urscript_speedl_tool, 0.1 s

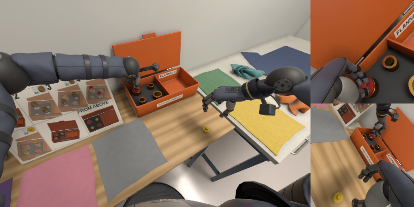R 241 401 293, 0 100 0, -85 0 52, 47, tips 15 16 125, 24 78 126, 6 78 126, -10 40 66, -21 39 60. L -102 448 488, 0 100 0, 23 0 -97, 6, tips 15 -35 124, 24 -54 125, 6 -57 125, -10 -43 56, -22 -42 51. Base. Head -8 50. Camera 1385, 0 77 64, 100 0 0

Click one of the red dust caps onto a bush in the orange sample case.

speedl(in_tool([0.000, 0.000, 0.000, 0.00, 0.00, 0.00]), a=5) # right
rq_move(131) # right
set_thumb([0.000, 0.000, 0.000]) # right
set_index([0.000, 0.000, 0.000]) # right
set_middle([0.000, 0.000, 0.000]) # right
set_ring([0.000, 0.000, 0.000]) # right
set_little([0.000, 0.000, 0.000]) # right
speedl(in_tool([0.000, 0.000, 0.000, 0.00, 0.00, 0.00]), a=5) # left
rq_move(225) # left
set_thumb([0.000, 0.019, 0.002]) # left
set_index([-0.002, -0.020, 0.001]) # left
set_middle([-0.003, -0.020, 0.001]) # left
set_ring([0.000, 0.000, 0.000]) # left
set_little([0.000, 0.000, 0.000]) # left
set_base([0.000, 0.000, 0.00])
set_head([0.00, 0.00])
